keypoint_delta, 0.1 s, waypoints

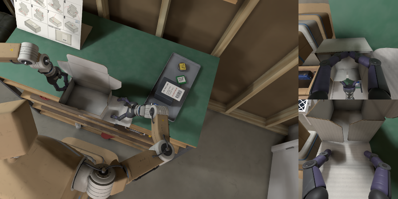R -73 1214 415, -79 56 25, 30 0 95, 86, tips 0 -53 146, 0 50 146. L -344 1141 506, 26 96 -7, 30 -1 96, 0, tips 0 10 141, 0 -6 141. Base. Camera 1230, 9 93 36, 100 -9 0

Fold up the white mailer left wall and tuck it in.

R500500499498500497503501505t500500500i500501500 L500499499510501531490501469t500518508i500483506 B500501500
